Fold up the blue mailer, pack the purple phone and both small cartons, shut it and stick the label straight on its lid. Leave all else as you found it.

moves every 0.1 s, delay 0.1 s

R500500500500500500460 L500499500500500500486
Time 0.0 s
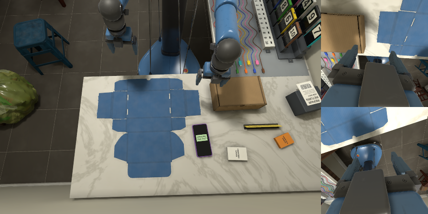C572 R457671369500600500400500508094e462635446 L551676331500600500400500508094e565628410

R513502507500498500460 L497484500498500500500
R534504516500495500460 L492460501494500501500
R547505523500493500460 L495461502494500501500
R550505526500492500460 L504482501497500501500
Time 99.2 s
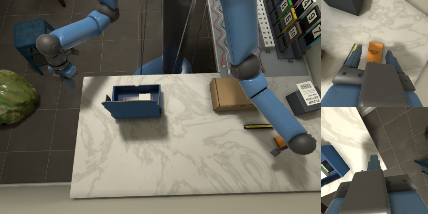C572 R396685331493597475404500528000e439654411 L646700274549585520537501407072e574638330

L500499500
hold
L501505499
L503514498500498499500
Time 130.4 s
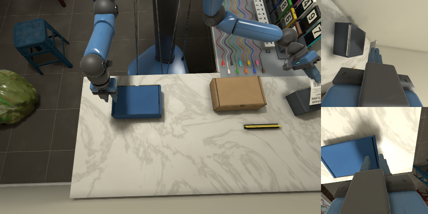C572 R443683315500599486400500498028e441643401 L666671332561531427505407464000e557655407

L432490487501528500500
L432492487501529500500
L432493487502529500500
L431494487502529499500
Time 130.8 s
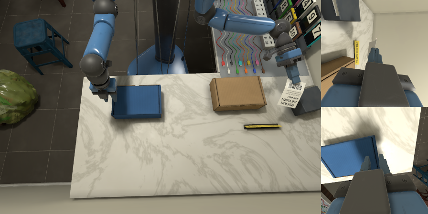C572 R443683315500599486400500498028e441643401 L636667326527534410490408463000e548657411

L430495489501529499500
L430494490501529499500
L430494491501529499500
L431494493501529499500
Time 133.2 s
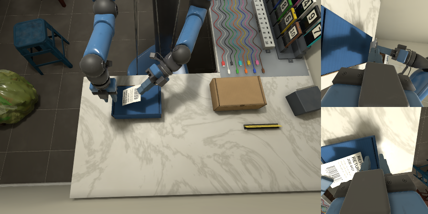C572 R443683315500599486400500498028e441643401 L474674320425541448453412498000e545656425

hold
hold
hold
R499500501 L500500499
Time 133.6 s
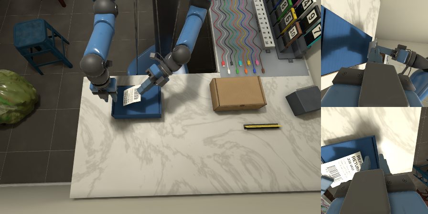C572 R443683315500599486400500498028e441643401 L475674320425541448453412498000e545656425

hold
hold
hold
L500506500499499500500
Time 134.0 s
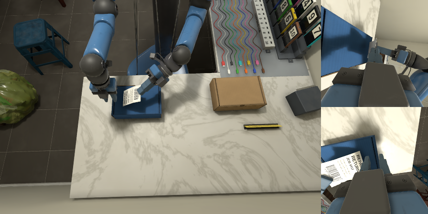C572 R443683316500599486400500498028e441643401 L475674319425541448453412498000e545656425

L501514500499498500500
L503516500499498500500
R502500500 L505515500
R512501500 L507514501
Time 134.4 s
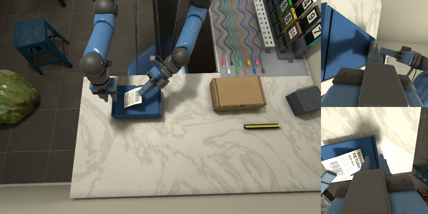C572 R443683316500599486400500498028e441643401 L476679319426540446453412499000e545656426

R524503500 L508514501
R533507500 L508514500
R538512500 L507515500
R535516501 L505516500
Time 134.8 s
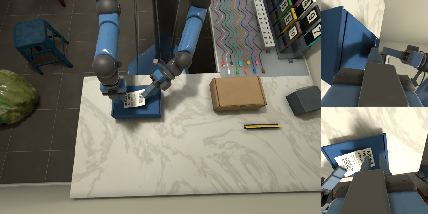C572 R456687316500599487400500498028e446643401 L479687319426540446453412499000e545656428

R528518501 L504515500
R516517501 L502509501
R506514501
R502512501
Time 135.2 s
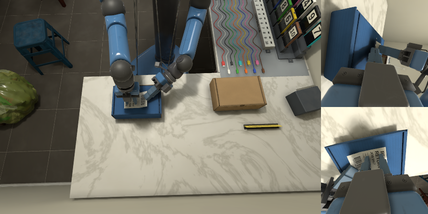C572 R464693316500599487400499498028e449643402 L480691319426540446453412499000e545656427

R501510500
R500507500
hold
hold
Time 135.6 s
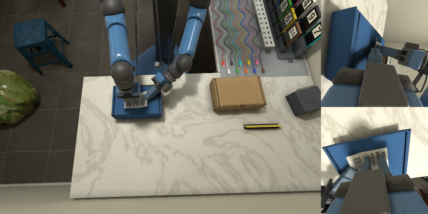C572 R464695316500599487400500498027e449643402 L480691320427540445452412499000e545656427

L499497500501501501512
hold
hold
hold
L501500500501500501500
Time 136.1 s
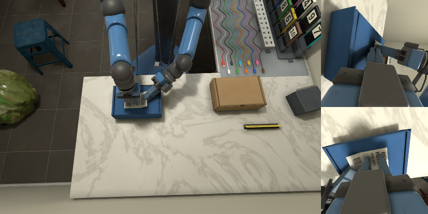C572 R464695316501599487400500498028e449643402 L480691320426540446452412499012e545656427

hold
hold
L502499499
L513494499
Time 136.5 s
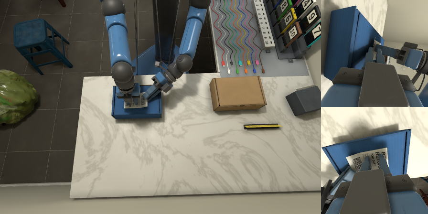C572 R464695316500599486400500498028e449643402 L480691320426540446453412498013e545656428

R500504500 L525488500
R500497500 L530484500
R502490500 L529481500
R516488500 L527479500
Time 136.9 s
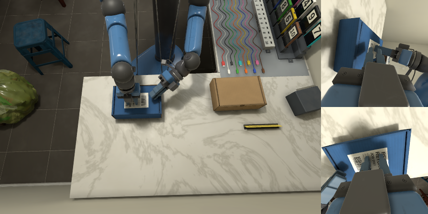C572 R464695316500599487400500498028e449643402 L489686320426540446453412498013e543656430

R529493501 L526478500
R524502501 L526478500
R511509500 L525479500
R502513500 L515487500
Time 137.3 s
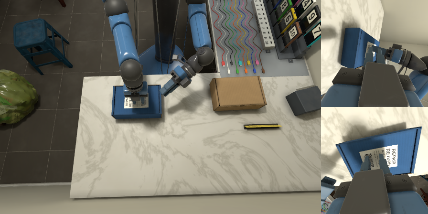C572 R473693316500599487400500498028e452642401 L501677320426540446453412498013e540655431

R499513500
R499508500
hold
hold
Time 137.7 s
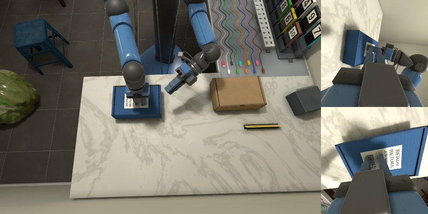C572 R474695316500599486400500498028e453641401 L505673320426540446453412499013e539655431

hold
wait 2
L500500498
hold
L500501498
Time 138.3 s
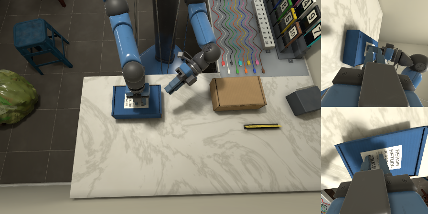C572 R474695316500599486400500498028e453641400 L505673320426540446453412499013e539655430

hold
hold
R499499501 L500500498500500500540
R498488502 L500499498500500500540
R496476511499500500500 L500499499500500500540
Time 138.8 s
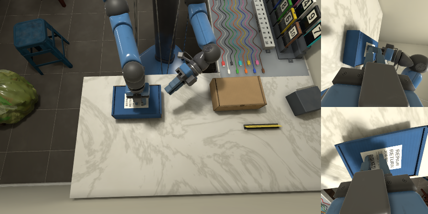C572 R474695316500599487400500498028e453642401 L505673320426540446453412499013e539656430

R493470523498500500500 L500500501500500500540
R488473530498500500500 L500500502500500500540
R483478532497500499500 L500500502500500500531
R479483533496500499500
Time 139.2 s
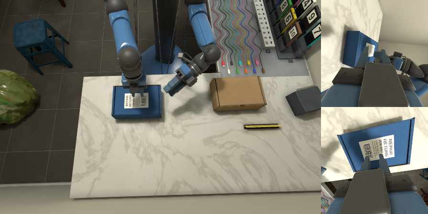C572 R471684324500599484400500498028e451646408 L505673319426540446453412498043e539656430

R478486532496500499500
R477486532497500500500
R479486530497500500500
R488492519
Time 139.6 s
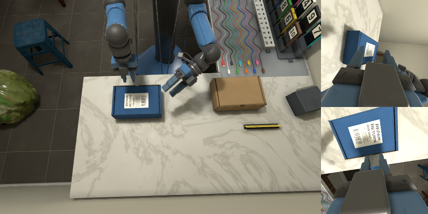C572 R460676340502597477400501498028e444654425 L505674320426540446453412498060e539656430

R496498507
R499500501500500500500
hold
hold
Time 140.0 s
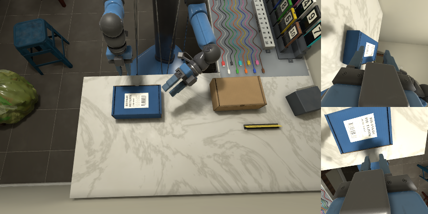C572 R458675343502597476400502498028e444654427 L505673320426540446453412498060e539656430

hold
hold
L500499501
L500499502
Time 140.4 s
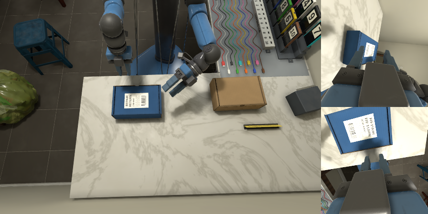C572 R458675343502597476400502498028e444654427 L505674320426540446453412498060e539656430

hold
hold
hold
hold
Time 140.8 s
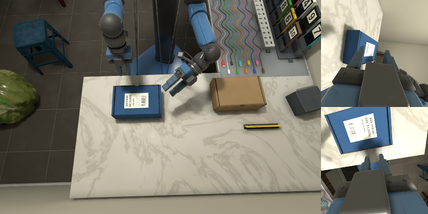C572 R458675343502597476400502498028e444654427 L505673320426540446453412498060e539655431

hold
hold
hold
hold
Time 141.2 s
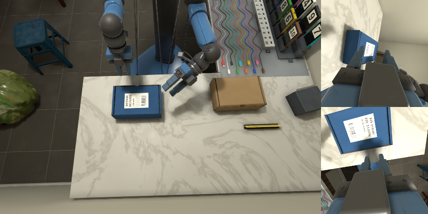C572 R458675343502597476400502498028e444654427 L505673320426540446453412498060e539655431

hold
hold
hold
hold
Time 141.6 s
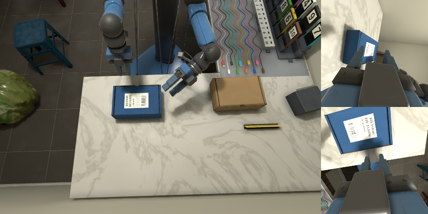C572 R458675343502597476400502498028e444654427 L505673320426540446453412498060e539655431

done
